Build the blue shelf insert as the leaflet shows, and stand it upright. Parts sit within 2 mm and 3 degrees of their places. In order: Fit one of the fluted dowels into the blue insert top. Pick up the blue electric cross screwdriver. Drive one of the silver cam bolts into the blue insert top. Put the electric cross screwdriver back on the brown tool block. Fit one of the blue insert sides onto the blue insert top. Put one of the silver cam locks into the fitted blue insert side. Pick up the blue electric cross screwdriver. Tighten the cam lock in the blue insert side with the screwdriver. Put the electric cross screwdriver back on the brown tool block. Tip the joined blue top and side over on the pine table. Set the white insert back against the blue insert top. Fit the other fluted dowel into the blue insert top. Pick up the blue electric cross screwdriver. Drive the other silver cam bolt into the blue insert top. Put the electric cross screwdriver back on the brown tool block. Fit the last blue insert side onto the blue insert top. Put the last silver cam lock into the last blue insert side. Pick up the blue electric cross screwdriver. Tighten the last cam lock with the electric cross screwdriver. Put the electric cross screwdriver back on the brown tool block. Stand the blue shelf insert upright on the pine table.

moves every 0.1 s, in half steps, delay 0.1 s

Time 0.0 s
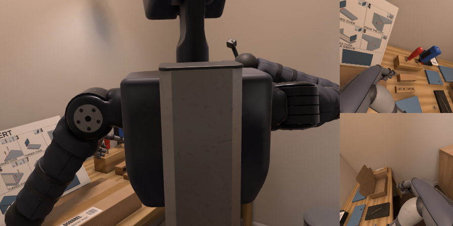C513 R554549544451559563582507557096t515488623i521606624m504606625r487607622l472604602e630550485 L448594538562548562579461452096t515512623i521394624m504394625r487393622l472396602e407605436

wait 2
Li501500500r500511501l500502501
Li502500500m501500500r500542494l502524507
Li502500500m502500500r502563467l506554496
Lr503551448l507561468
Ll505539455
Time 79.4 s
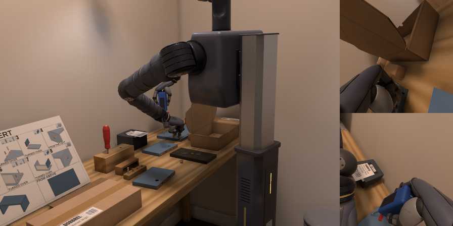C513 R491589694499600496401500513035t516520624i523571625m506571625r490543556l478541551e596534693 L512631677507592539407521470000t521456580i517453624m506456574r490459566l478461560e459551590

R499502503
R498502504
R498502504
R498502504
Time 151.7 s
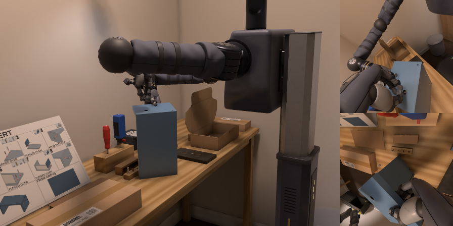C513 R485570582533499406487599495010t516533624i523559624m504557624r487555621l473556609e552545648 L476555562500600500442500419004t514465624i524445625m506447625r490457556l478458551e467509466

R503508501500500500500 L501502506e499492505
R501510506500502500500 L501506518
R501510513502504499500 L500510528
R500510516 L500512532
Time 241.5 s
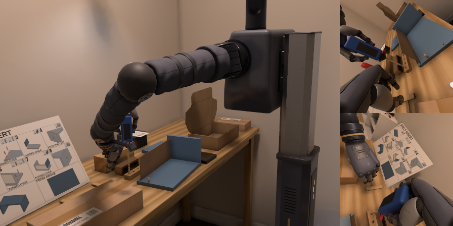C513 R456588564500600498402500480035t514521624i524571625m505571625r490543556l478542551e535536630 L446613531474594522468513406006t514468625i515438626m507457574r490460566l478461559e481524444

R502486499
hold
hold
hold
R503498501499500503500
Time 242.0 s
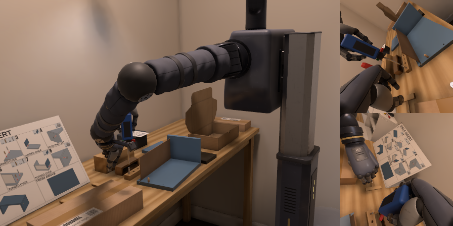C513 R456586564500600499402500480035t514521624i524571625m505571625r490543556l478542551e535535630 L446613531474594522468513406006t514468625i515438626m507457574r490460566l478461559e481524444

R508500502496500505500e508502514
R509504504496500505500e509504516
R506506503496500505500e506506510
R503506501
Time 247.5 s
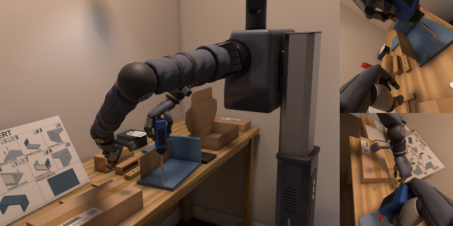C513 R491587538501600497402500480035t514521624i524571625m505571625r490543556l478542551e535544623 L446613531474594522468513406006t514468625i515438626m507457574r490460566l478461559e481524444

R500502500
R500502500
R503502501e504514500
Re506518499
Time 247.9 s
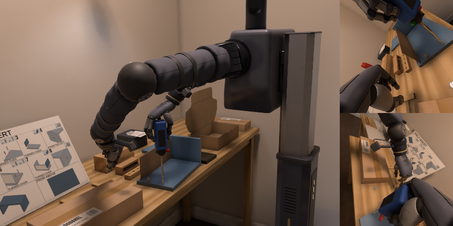C513 R490588538501600497402500480035t514521624i524571625m505571625r490543556l478542551e535545623 L446613531474594522468513406006t514468625i515438626m507457574r490460566l478461559e481524444

hold
R500500500
hold
R500500500
hold
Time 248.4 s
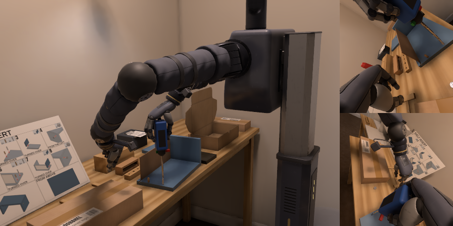C513 R491588538501600497402500480035t514521624i524571625m505571625r490543556l478542551e535547623 L446613531474594522468513406006t514468625i515438626m507457574r490460566l478461559e481524444

R499500503
R499502503
R501506502
R500508500
R500510500t505541485i497477493m501478491
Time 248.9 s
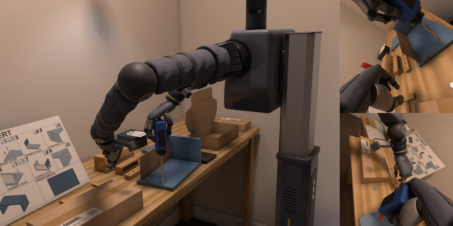C513 R490589538501600497402500480035t514521624i524571625m505571625r490543556l478542551e536547623 L446613531474594522468513406006t514468625i515438626m507457574r490460566l478461559e481524444

hold
R501510502
R501510502
R501510502
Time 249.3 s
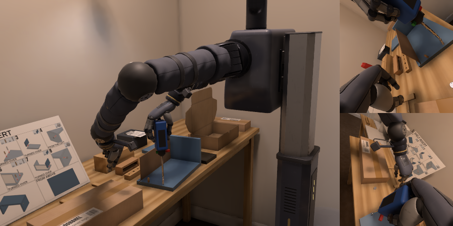C513 R490589538501600497402500480035t514520624i523570625m507571625r490543556l478542551e536547623 L446613531474594522468513406006t514468625i515438626m507457574r490460566l478461559e481524444

hold
hold
R501506502
R501502502t507542484i498478493
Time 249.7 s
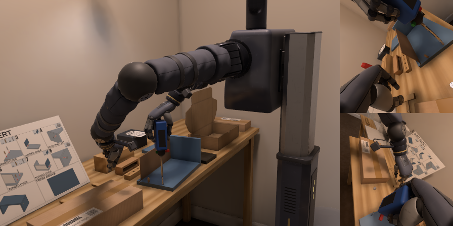C513 R490589538500600497402499480035t513520624i523570625m507571625r490543556l478542551e536547623 L446613531474594522468513406006t514468625i515438626m507457574r490460566l478461559e481524444

hold
hold
R503502501
hold
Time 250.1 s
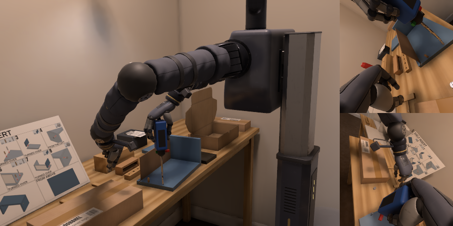C513 R490589538501600497402500480035t514520624i524570625m507571625r490543556l478542551e536547623 L446613531474594522468513406006t514468625i515438626m507457574r490460566l478461559e481524444

hold
hold
R500500500
R500498500
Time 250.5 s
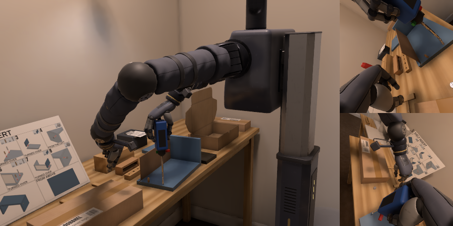C513 R490589538501600497402500480035t515520624i524570625m507571625r490543556l478542551e536547623 L446613531474594522468513406006t514468625i515438626m507457574r490460566l478461559e481524444

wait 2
R502498499
R501498502
hold
R500498504
R500498507
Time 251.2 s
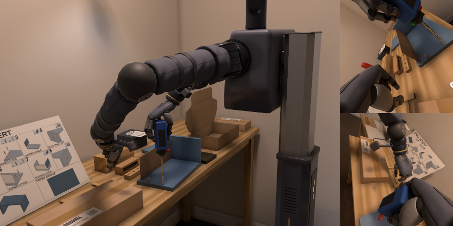C513 R490589538501600497402500480035t515520624i524570625m507571625r490543556l478542551e536547623 L446613531474594522468513406006t514468625i515438626m507457574r490460566l478461559e481524444

hold
hold
hold
hold
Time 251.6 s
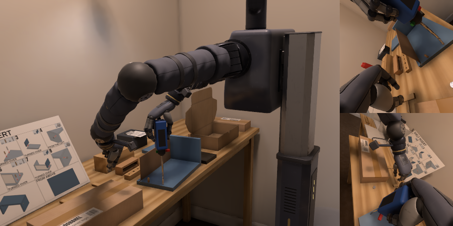C513 R490589539501600497402500480035t515520625i524570625m507571625r490543556l478542551e536547624 L446613531474594522468513406006t514468625i515438626m507457574r490460566l478461559e481524444

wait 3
R500500500
R499500503500502500500
R501500502500512500500
R502500503500524500500
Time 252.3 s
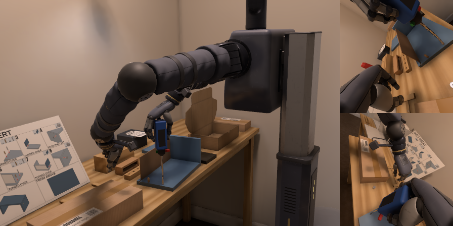C513 R490589539501600497402500481035t515520625i524570625m507571625r490543556l478542551e536547624 L446613531474594522468513406006t514468625i515438626m507457574r490460566l478461559e481524444

R503500501500530500500
R503500501500528500500
R503500501501518502500
hold
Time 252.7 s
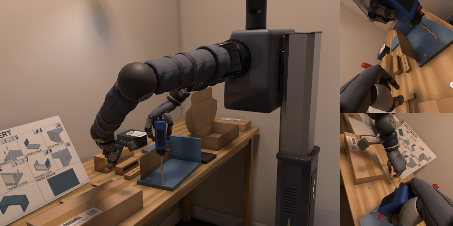C513 R491589540501600496400501500035t515520624i524570625m507571625r490543556l478542551e535549620 L446613531474594522468513406006t514468625i515438626m507457574r490460566l478461559e481524444

Rt506542484
hold
hold
R503500501
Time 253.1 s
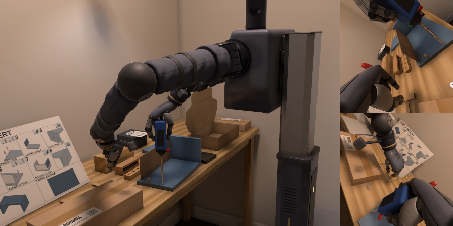C513 R491589540500600497400500503035t516520625i524570625m507571625r490543556l478542551e535550619 L446613531474594522468513406006t514468625i515438626m507457574r490460566l478461559e481524444

R504500500500502500500
R505500501500512500500e495498491
R504500500499524498500
R503500501500530500500
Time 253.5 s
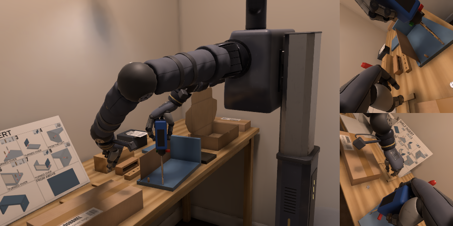C513 R491589540499600497400500507035t517520625i524570625m507571625r490543556l478542551e535549619 L446613531474594522468513406006t514468625i515438626m507457574r490460566l478461559e481524444

R503500501500528500500
R503500501502518499500
hold
hold
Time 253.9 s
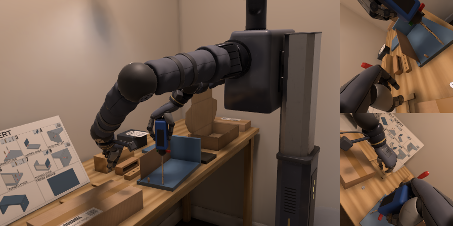C513 R492589540499600497403500525035t516520625i524570625m507571625r490543556l478542551e534551614 L446613531474594522468513406006t514468625i515438626m507457574r490460566l478461559e481524444

R499500498
R499500494503500498500
R499500494
R497502495503500498500
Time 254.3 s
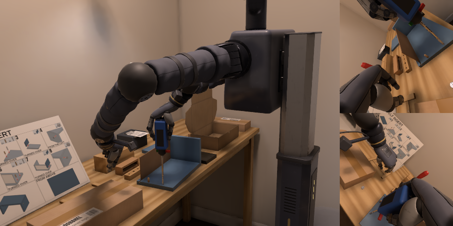C513 R492588539500600498403500525035t516520625i524570625m507571625r490543556l478542551e533551613 L446613531474594522468513406006t514468625i515438626m507457574r490460566l478461559e481524444

R499504498
R500506500
R501508502
R500512500
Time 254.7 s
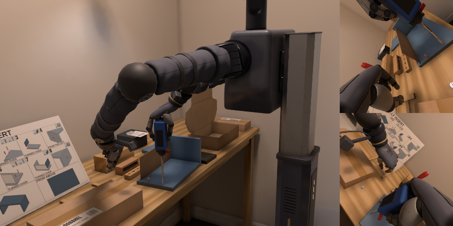C513 R491589539500600499403501525035t516520625i524570625m507571625r490543556l478542551e533550612 L446612531474594522468513406006t514468625i515438626m507457574r490460566l478461559e481524444

hold
R501514502
R501514502
hold
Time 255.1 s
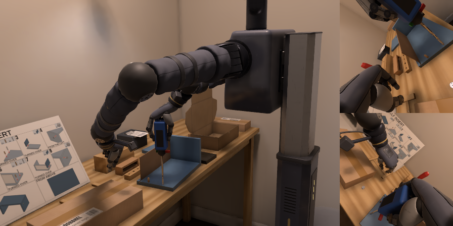C513 R491589539500600499403500525035t515520624i524570625m507571625r490543556l478542551e533551612 L446612531474594522468513406006t514468625i515438626m507457574r490460566l478461559e481524444

R501514502
hold
R501508502
R501502502
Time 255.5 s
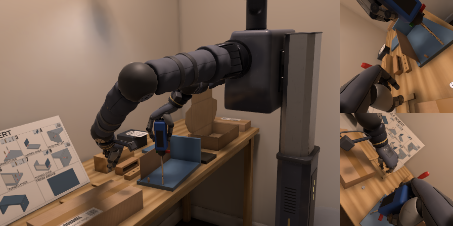C513 R491589539500600499403500524035t515520624i524570625m508571625r490543556l478542551e533551612 L446612531474594522468513406006t514468625i515438626m507457574r490460566l478461559e481524444

hold
hold
hold
R501508502
R501516502
